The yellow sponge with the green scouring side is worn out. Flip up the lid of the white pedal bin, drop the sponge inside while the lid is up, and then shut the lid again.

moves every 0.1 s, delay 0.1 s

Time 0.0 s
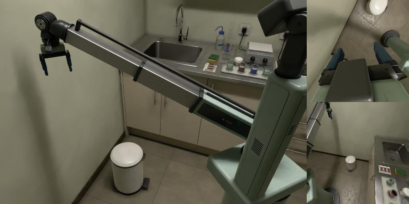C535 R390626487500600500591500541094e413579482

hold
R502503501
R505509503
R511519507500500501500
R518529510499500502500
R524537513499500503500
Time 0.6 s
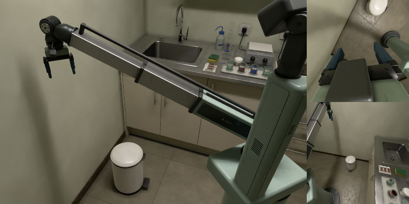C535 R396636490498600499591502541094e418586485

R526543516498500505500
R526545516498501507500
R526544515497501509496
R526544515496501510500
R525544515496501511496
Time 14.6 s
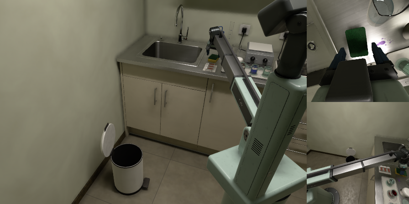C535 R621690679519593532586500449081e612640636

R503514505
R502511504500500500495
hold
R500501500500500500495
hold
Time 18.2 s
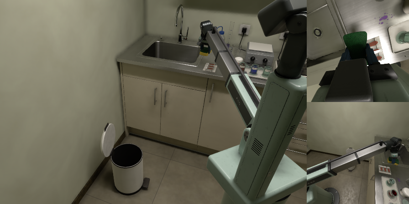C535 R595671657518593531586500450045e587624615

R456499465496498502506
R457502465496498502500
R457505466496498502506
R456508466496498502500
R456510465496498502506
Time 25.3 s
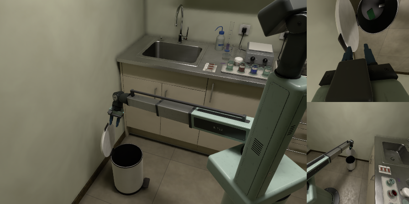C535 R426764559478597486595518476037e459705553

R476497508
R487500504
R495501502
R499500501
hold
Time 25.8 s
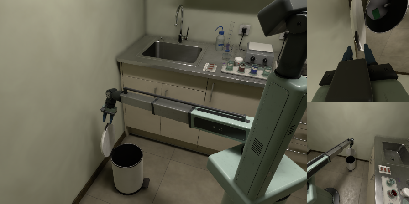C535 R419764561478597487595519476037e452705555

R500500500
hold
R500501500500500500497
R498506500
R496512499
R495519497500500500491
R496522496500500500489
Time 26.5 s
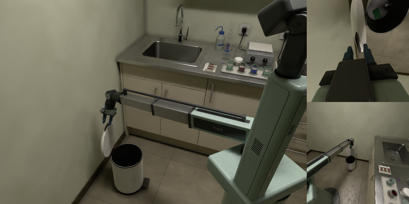C535 R418769561478597487595519476026e451709554

R503517496499500502500
R513508496498500506500
R528505494497499511500
R539505492496498514500
R544507490496497516500
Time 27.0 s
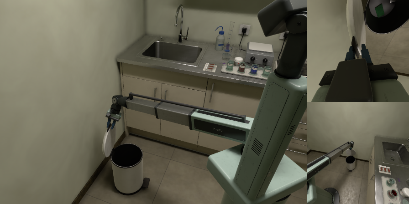C535 R428774558464592482592531477023e468716553

R546510491497497518497
R544515491497497518497
R543518491498496517497
R539521492499496517500
R537523493499496517500
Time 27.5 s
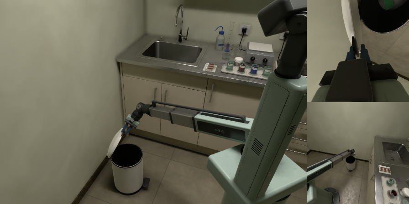C535 R452783552437574475578560481020e505732550

R536526493500495518500
R533528493501495518500
R530531494501496517500
R528533495501496517500
R525536495502496518500
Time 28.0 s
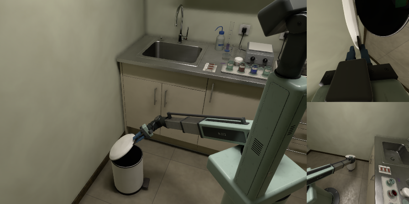C535 R470799549418549470555583487020e531758549

R523538495503497518500
R520538496503498518500
R517538497504498517500
R513540497504498517500
R510538498504499516500
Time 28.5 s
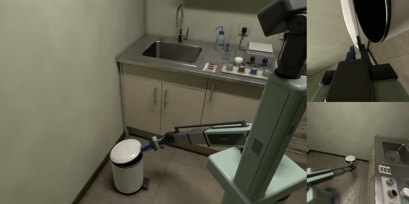C535 R481821547407521469524597494020e545793549

R507533499503499514500
R505527499502499511500
R502521499502500509500
R502517500502500507508
R508512502501500505500
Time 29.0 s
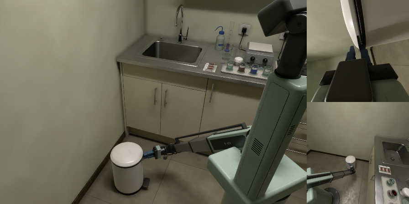C535 R483835546405502469503600499020e547816550

R515507505501500503540
R527500509500500500540
R537495512499500498540
R538488513499500496540
R535484512499500494540
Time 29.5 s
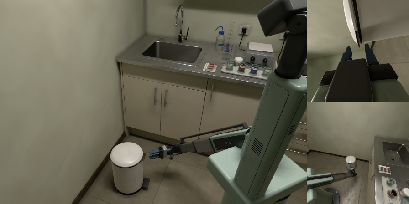C535 R501833552405504469504600499056e561814554

R525486508499499495540
R514491505500499497534
R506496503500500499500
hold
hold
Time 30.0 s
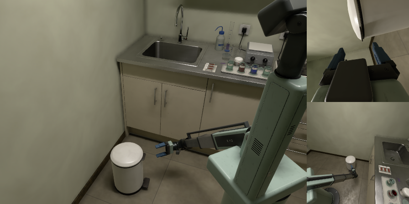C535 R506830554405507468508600498094e568808556

hold
hold
hold
hold
hold
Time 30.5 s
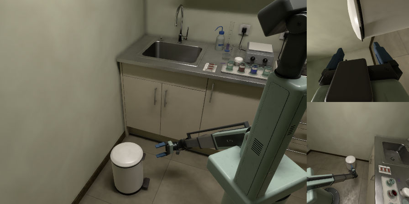C535 R506830554405507468508600498094e568808556

hold
hold
hold
hold
hold
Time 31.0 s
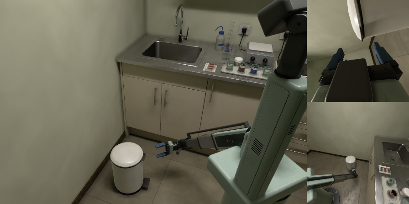C535 R506830554405507468508600498094e568808556

done
